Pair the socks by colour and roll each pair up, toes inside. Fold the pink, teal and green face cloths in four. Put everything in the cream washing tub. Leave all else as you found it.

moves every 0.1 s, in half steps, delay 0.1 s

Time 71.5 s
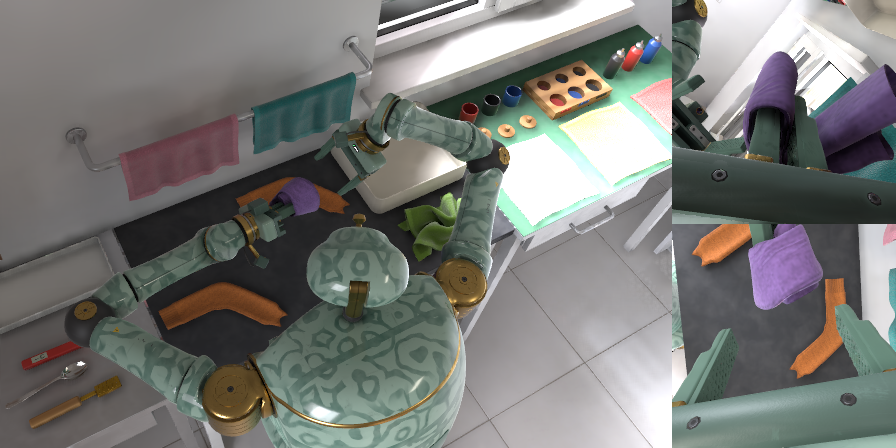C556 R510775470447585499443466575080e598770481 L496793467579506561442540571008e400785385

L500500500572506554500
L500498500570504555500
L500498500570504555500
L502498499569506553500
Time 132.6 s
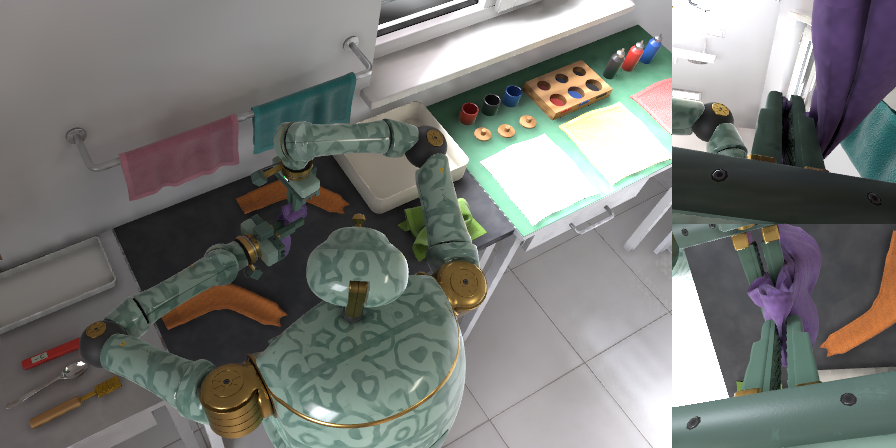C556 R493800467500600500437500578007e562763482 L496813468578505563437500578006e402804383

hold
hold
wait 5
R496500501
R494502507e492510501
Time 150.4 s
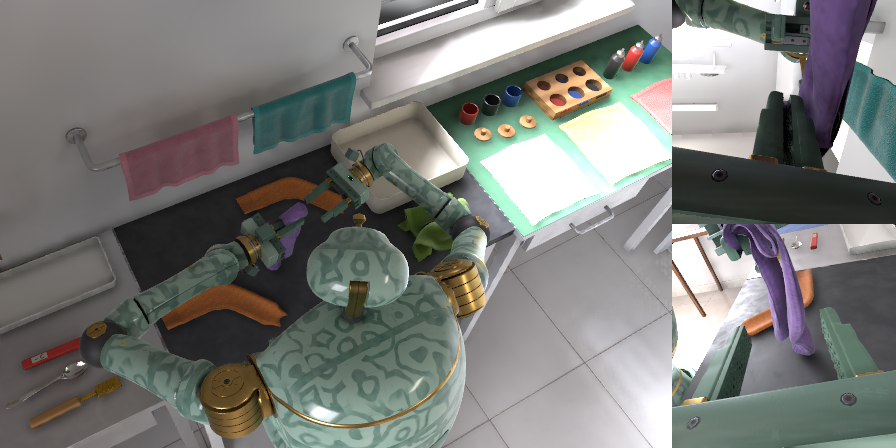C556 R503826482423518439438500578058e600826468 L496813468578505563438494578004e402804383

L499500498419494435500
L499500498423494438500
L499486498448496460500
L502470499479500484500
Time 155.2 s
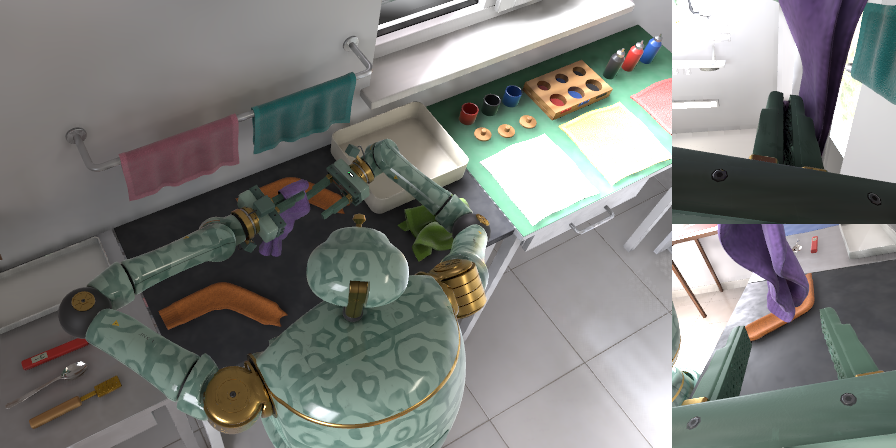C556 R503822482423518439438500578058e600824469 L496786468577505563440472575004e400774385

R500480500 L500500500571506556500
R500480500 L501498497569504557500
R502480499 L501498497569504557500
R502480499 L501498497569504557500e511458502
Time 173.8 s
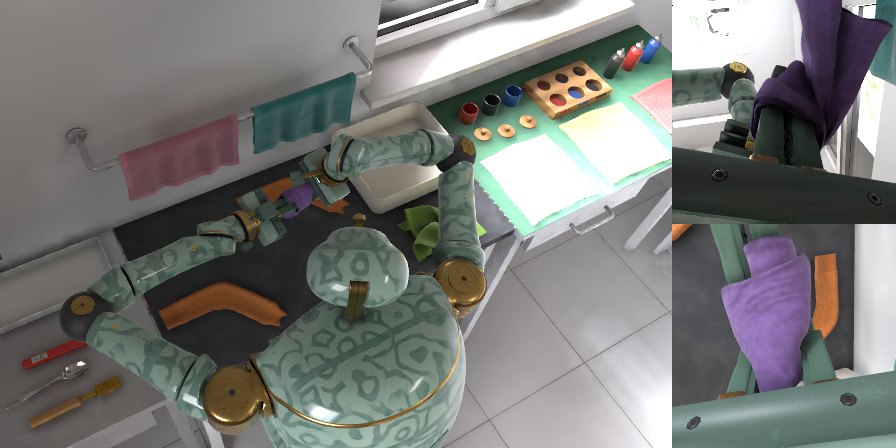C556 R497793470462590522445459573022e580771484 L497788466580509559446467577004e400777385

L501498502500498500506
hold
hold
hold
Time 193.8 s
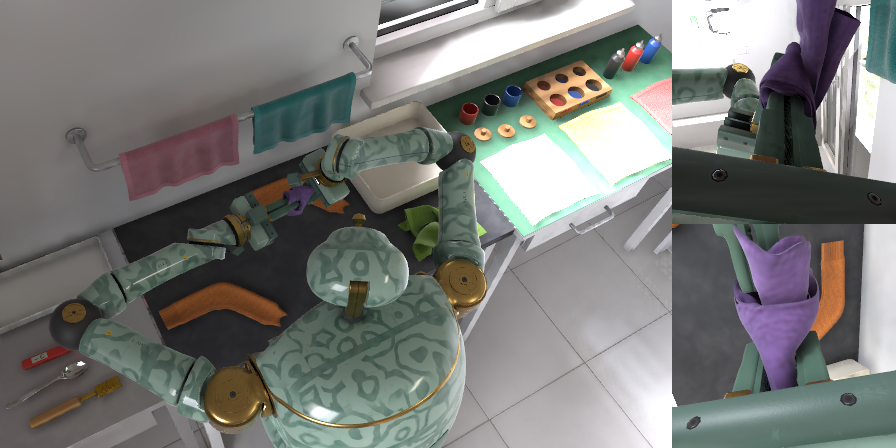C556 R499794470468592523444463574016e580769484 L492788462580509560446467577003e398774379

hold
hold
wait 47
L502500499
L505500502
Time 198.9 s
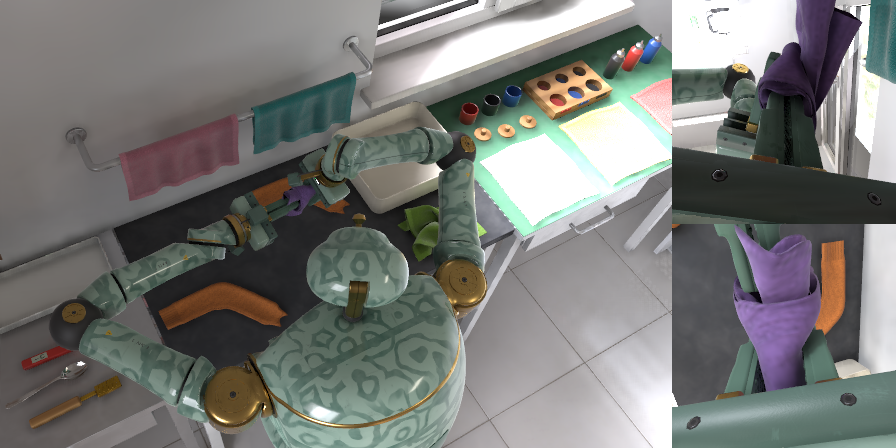C556 R499794470468592522444463574024e580769484 L492788462580509560446467577003e398774379

L508500503
L508500505
L508500505
L508500505
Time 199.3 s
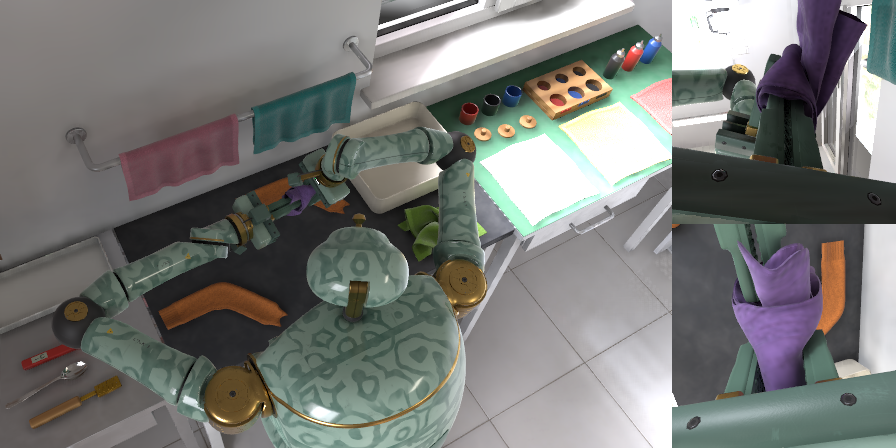C556 R499794470468592522444463574024e580769484 L494788463580509560446467577003e398775381

L508500505
L508498503
L508498503
L508500505
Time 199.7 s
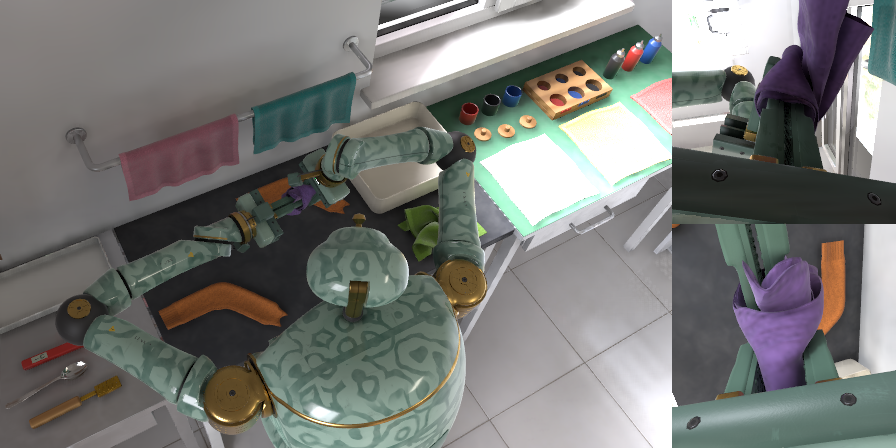C556 R499794470468592522444463574024e580769484 L495788464580509560446467577003e399776382

L508500503
hold
L502500499
hold
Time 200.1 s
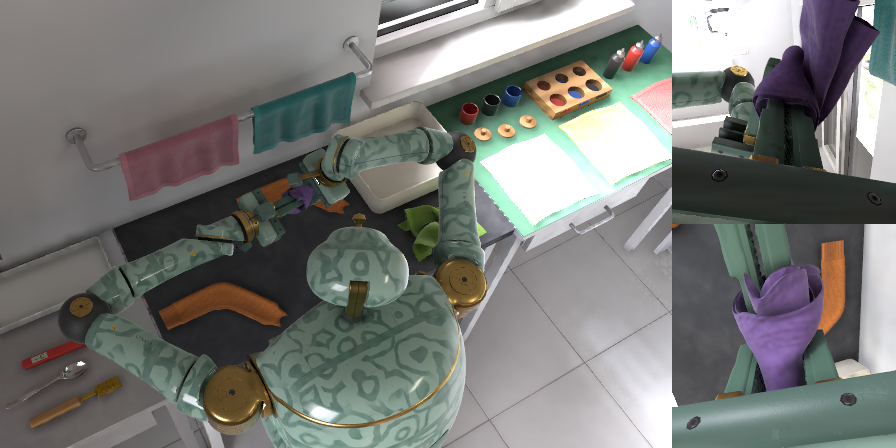C556 R499794470468592522444463574024e580769484 L496788465580509560446467577003e399777384

hold
hold
R500500500500500500490
R500500500500500500490
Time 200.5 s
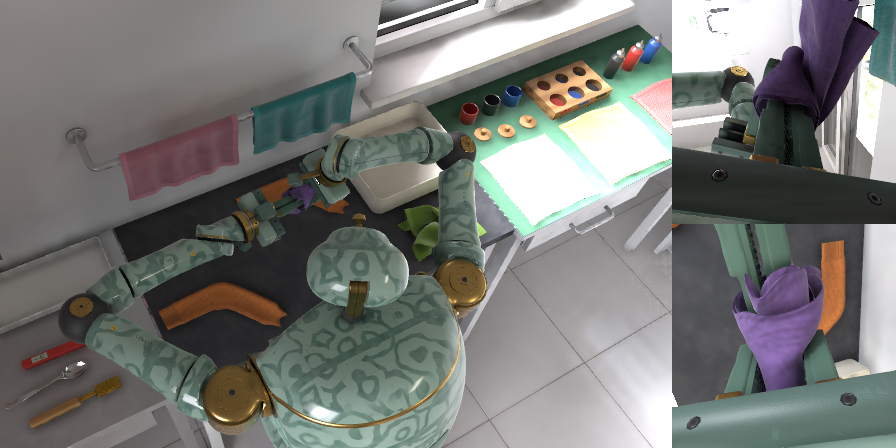C556 R499794470468592522444463574024e580769484 L496788465580509560446467577003e399778384

R501498497500500500490
R501498497
R501498497500500500497
hold
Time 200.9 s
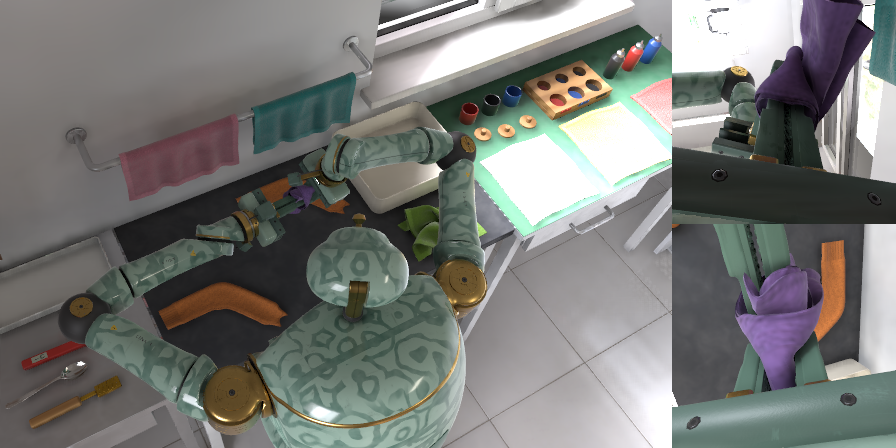C556 R499794470468592522444463574014e580769484 L496788465580509560446467577003e399777384

R499500498500500500493
R499500498500500500493
R499500498500500500494
R502498499500500500494
R502498499500500500494 L502498499500500500507
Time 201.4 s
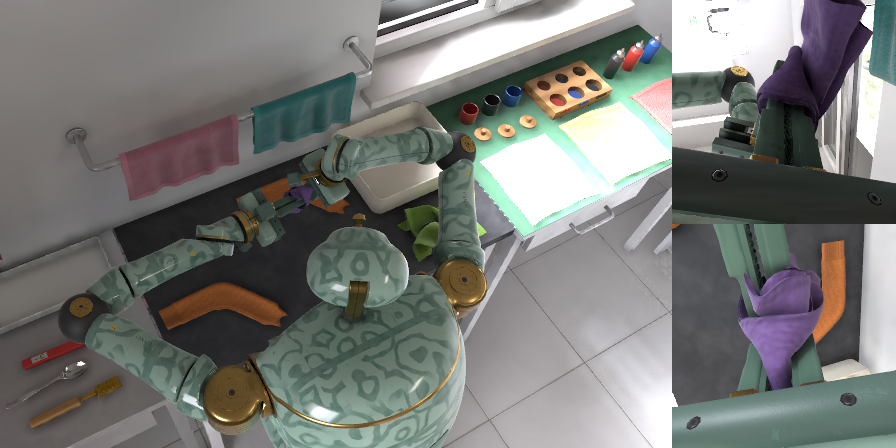C556 R499794470468592522444463574011e580769484 L496788465580509560446467577003e399777384

hold
hold
L500498500500500500497
hold
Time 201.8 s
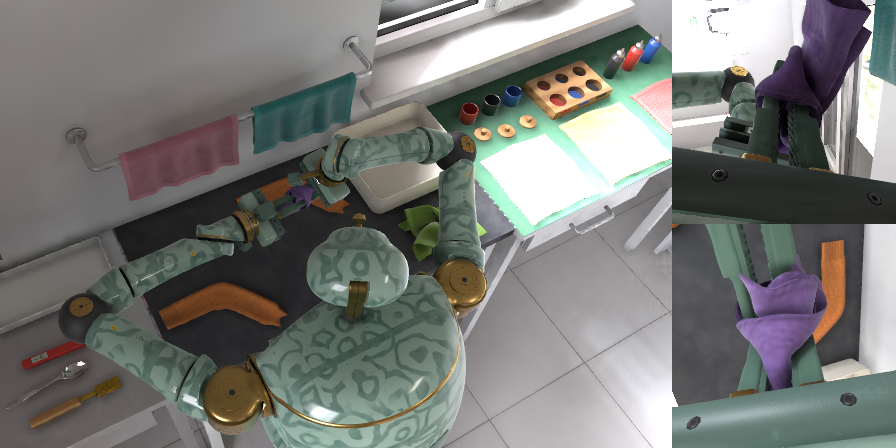C556 R499794470468592522444463574011e580769484 L496788465580509560446467577009e399777384

L502500499500500500506
hold
R499500498
hold
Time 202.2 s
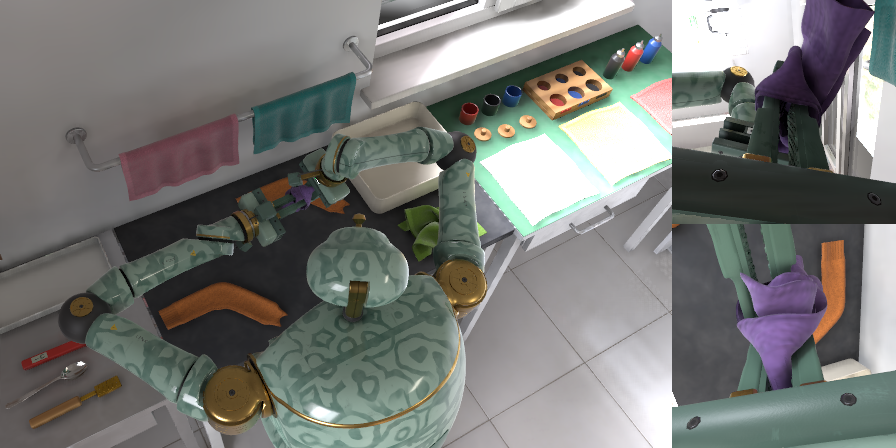C556 R499794470468592522444463574011e580769484 L496788465580509560446467577009e400777384

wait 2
L499498496
L496498495
L493498494
L491498493
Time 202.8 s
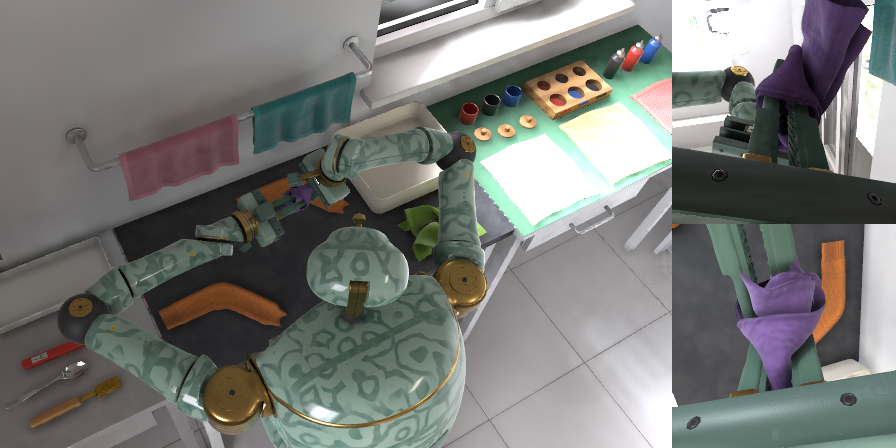C556 R499794470468592522444463574011e580769484 L496788465580509560446467577010e399777383

L490498491
L489498489
L488498490
L485498489
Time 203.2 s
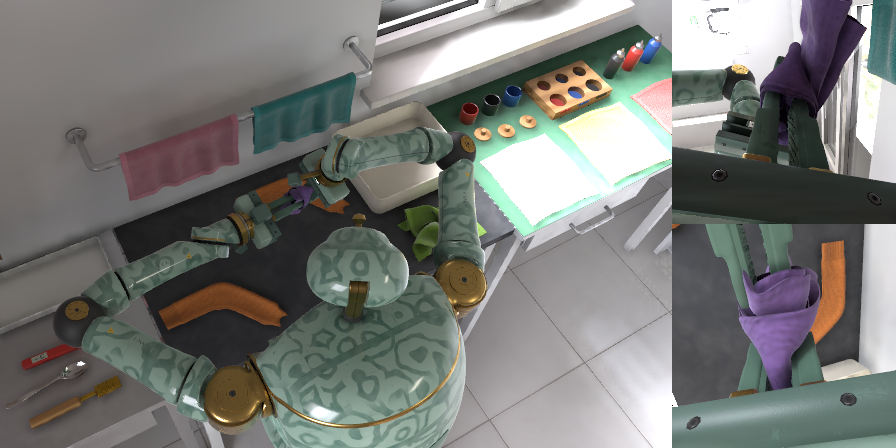C556 R499794470468592522444463574011e580769484 L494788463580508560446467577010e398776381

L482496486
L480496482e493490475
L474496478
L469496475
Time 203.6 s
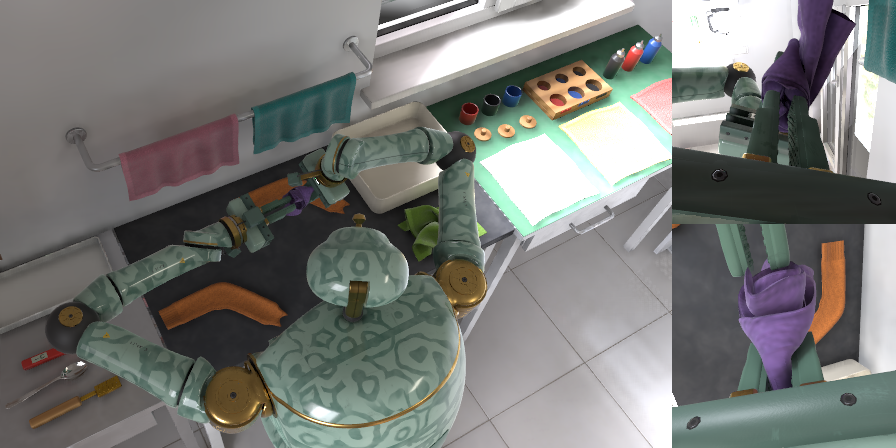C556 R499794470468592522444463574011e580769484 L490787460580508560446467577010e397773376

L476496481
hold
hold
hold
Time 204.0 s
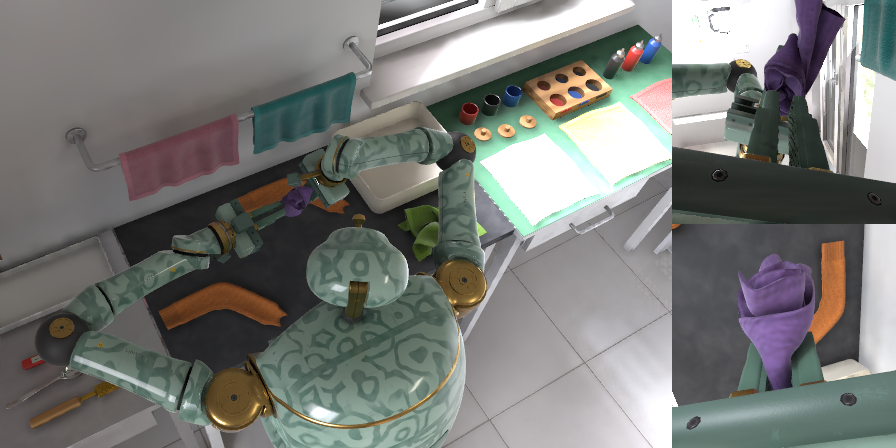C556 R499794470468592522444463574011e580769484 L485787457580508560446467577010e395770370

hold
hold
hold
hold
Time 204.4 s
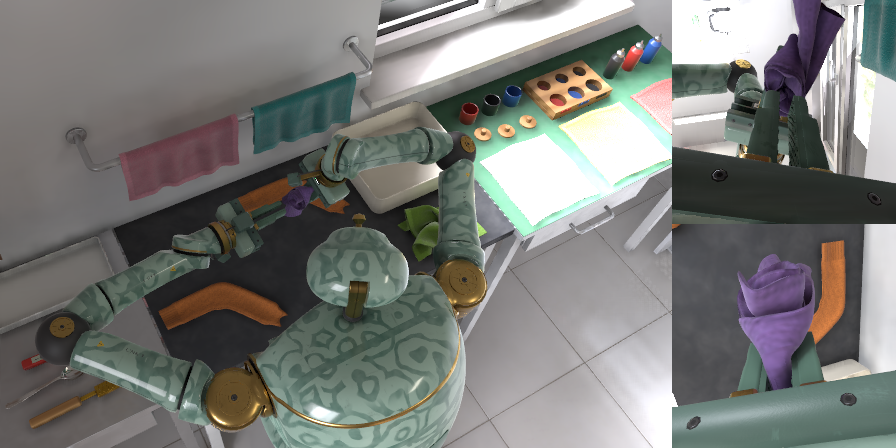C556 R499794470468592522444463574011e580769484 L485787457580508560446467577010e395770370

hold
hold
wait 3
L499500498
L498502501495498498500
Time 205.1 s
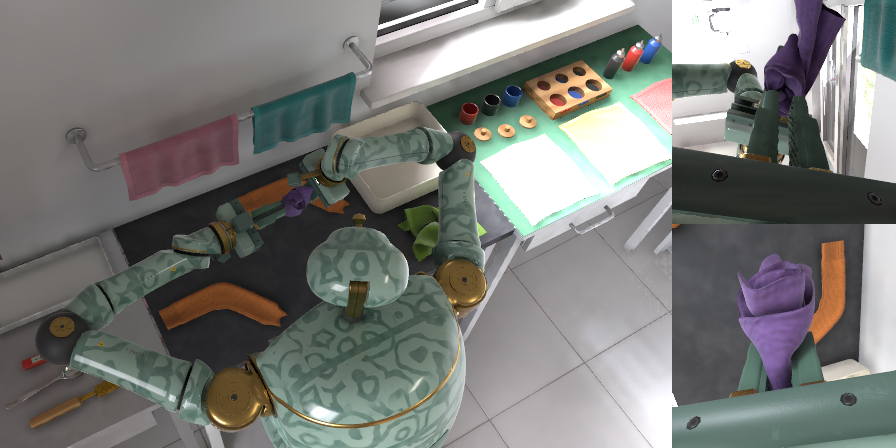C556 R499794470468592522444463574011e580769484 L485787457580508560446467577010e395770370

L495504504489496494500
L492506507484492491500
L491508510479490489500
L487510511475486484500
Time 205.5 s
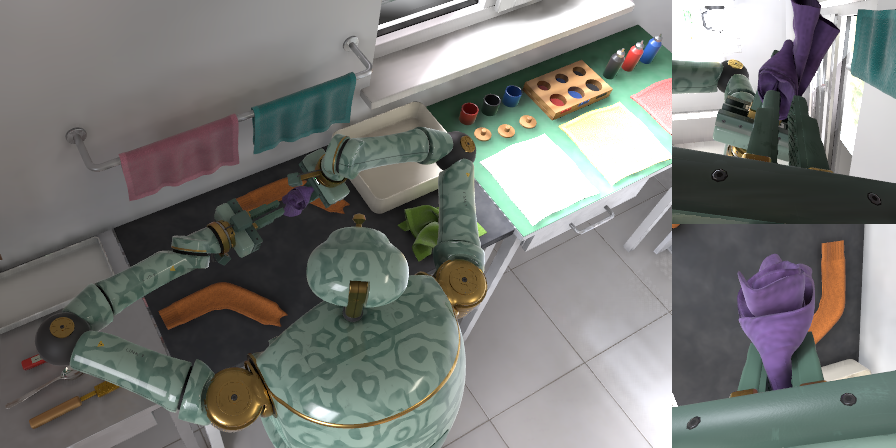C556 R499794470468592522444463574011e580769484 L484788458578510562441476577010e395770370

L484512515469484480500
L480516516463482476500
L477518517460478473500
L472522517456474470500e496522495
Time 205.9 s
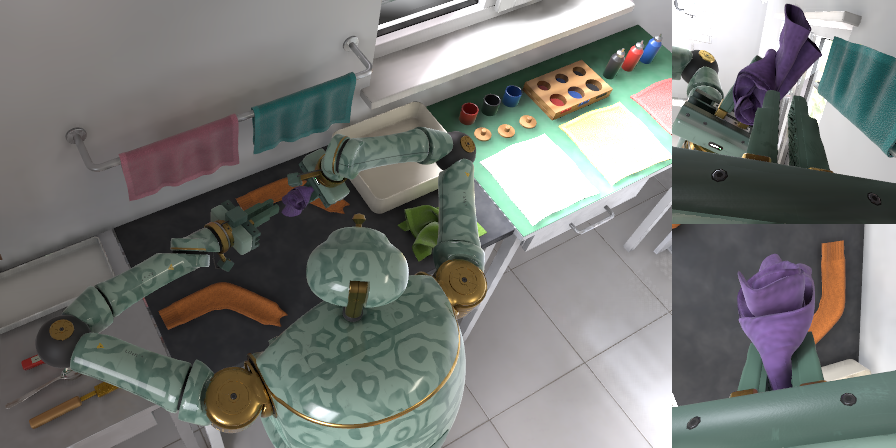C556 R499794470468592522444463574011e580769484 L480791462572514568431505572010e395772370

L470526518453472467500
L467528519451468461500
L463530516448464458500e498522494
L458534514446462454500e497516493
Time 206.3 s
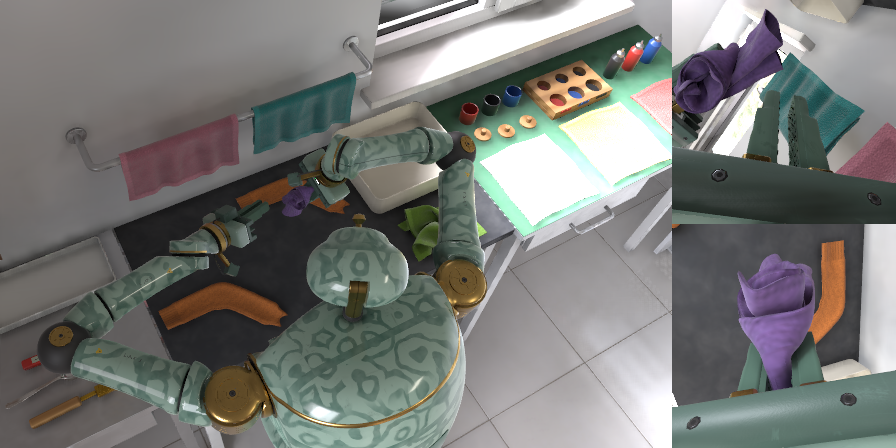C556 R499794470468592522444463574011e580769484 L474797466561522576425546547010e394777369

L456534513447458450500e497518493
L453538512448454447500e497524493
L452540508447450445500e496524491
L450542504448448443500e499524492
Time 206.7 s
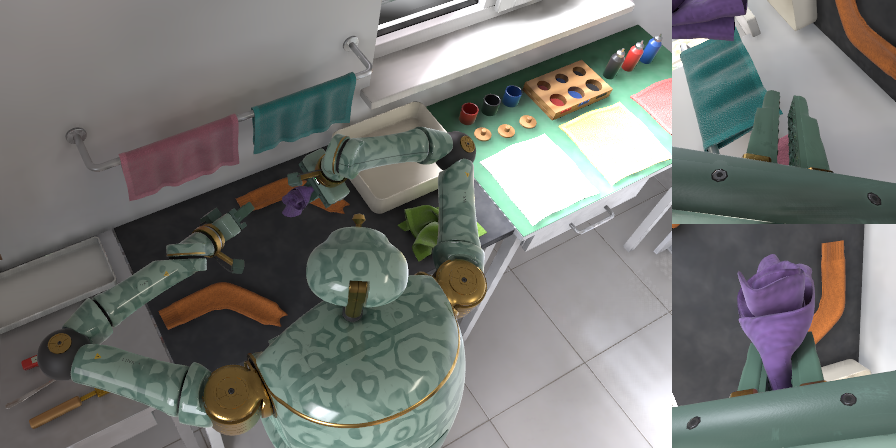C556 R499794470468592522444463574011e580769484 L464805468546532583441581501010e393781368

L449542500452444441500e499524492
L445544497454440441500
L446544493456440442500
L444544489458436441500
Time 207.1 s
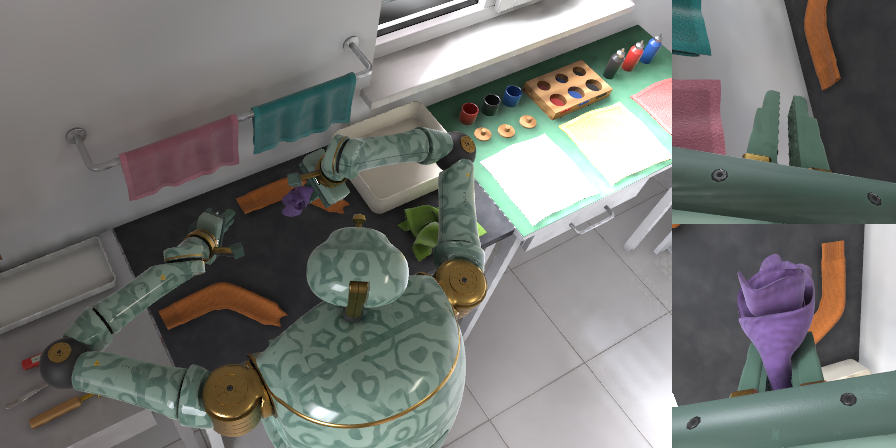C556 R499794470468592522444463574011e580769484 L453814468528546584488589456010e393786366

L444544483463434443500
L445544478466432445500
L446540478471432447500
L450538474474432450500e499520487
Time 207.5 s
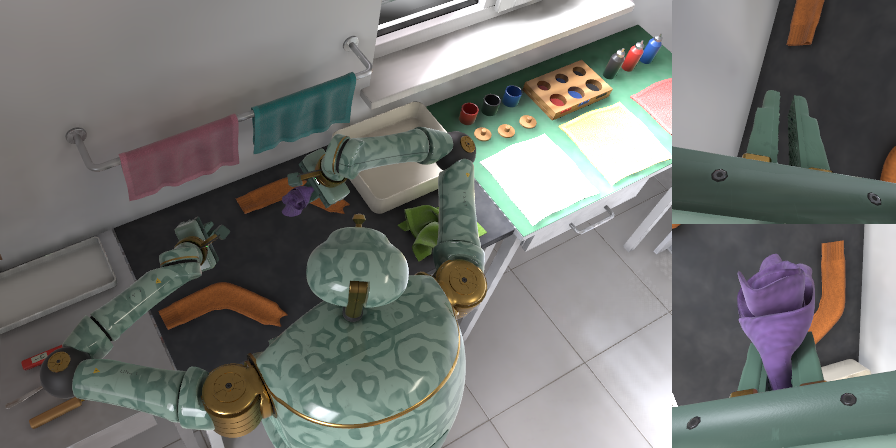C556 R499794470468592522444463574011e580769484 L441823465511559580547568443010e393791363

L451538472478432453500e502522489
L452536469479434457500e502520489
L454532468483436461500e500516489
L457528467486438465500e500516489
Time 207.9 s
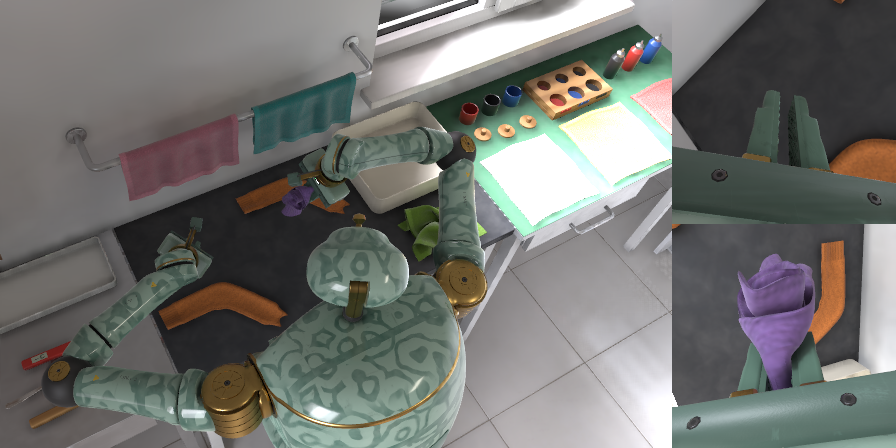C556 R499794470468592522444463574011e580769484 L430831459496570571587538468010e393795360

L460526468490440468500e502516489
L464522469491442471500e501512491
L467520470493446475500e502510493
L472518472495452481500e502512495
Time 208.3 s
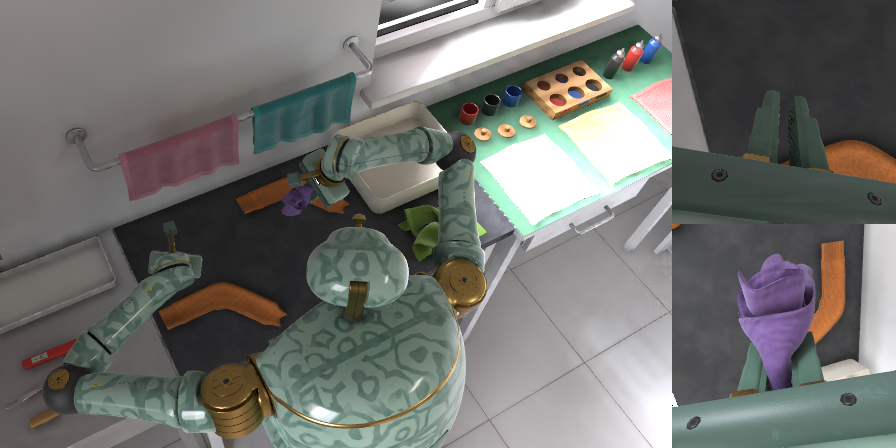C556 R499794470468592522444463574011e580769484 L422837452484577562599515507010e393798358

L474514476498458484500
L478512476499464485500
L481510479498468488500
L485508484498474490500
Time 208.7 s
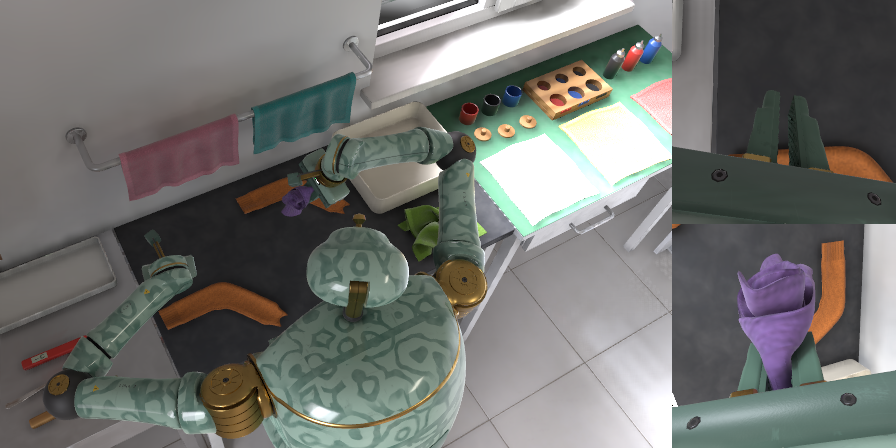C556 R499794470468592522444463574011e580769484 L417840447476580554593504535010e393799356

L489504489500480494500e501508497
L492502490499486496500
L496502495499492498500
L499500498
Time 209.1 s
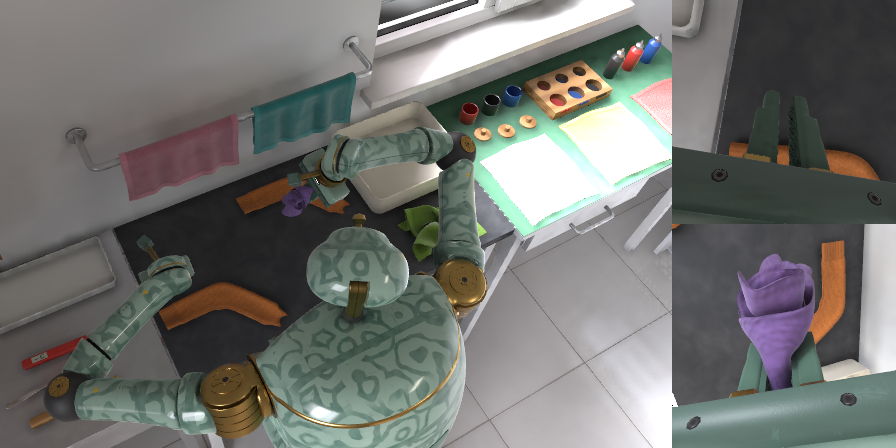C556 R499794470468592522444463574011e580769484 L415841445473582550588500548010e393800355

hold
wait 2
R496508500 L500498500
R490518502501500502500
R481530505503500501500
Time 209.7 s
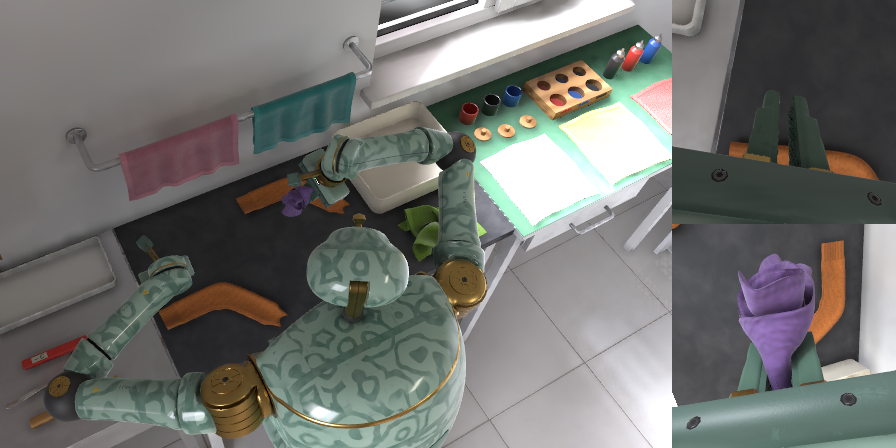C556 R499795470468592523444463574011e579769484 L415841445472582550588500548010e393800355

R472542506503500503500
R462554508503502503500
R457562512504502505500
R456562513506502504500
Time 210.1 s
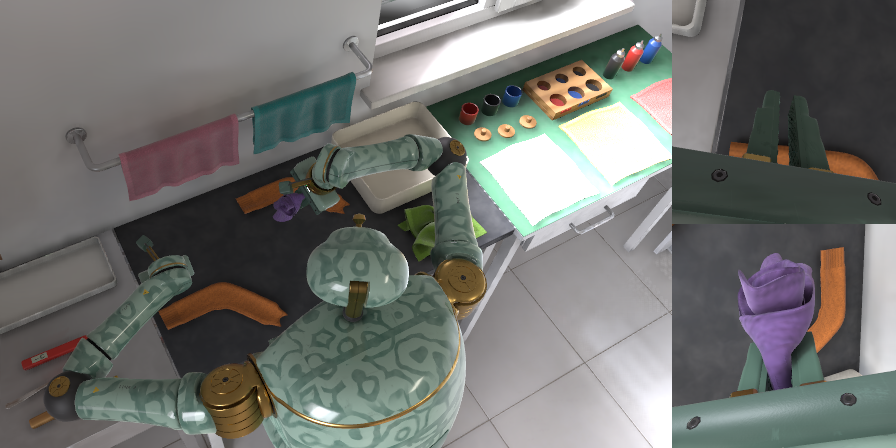C556 R493804471467591524445461574011e575776485 L415841445472582550588500548010e393800355

R452562514506502504500e463562499
R447556518504502505500
R442550522504500505500
R439542525505500507500
